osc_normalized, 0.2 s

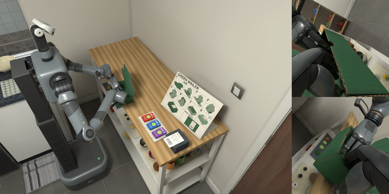R 453 -134 903, 35 4 -94, 7 99 7, 23, tips 17 28 123, 25 67 124, 6 67 124, -13 41 62. L 476 8 883, 42 -9 -90, 13 99 -3, 30, tips 16 -23 123, 25 -69 125, 6 -71 124, -13 -40 67. Base. Camera 48 -1223 2113, 34 62 -71, 87 -48 0

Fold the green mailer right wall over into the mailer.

[0.001, -0.015, 0.182, 0.011, 0.013, -0.014, 0.39, 0.000, -0.018, 0.001, 0.001, 0.013, 0.001, 0.000, 0.014, 0.001, 0.001, 0.003, 0.011, 0.000, 0.000, 0.000, 0.000, 0.000, 0.000, 0.43, 0.000, 0.000, 0.000, 0.000, 0.000, 0.000, 0.000, 0.000, 0.000, 0.000, 0.000, 0.000, 0.000, 0.000, 0.000]
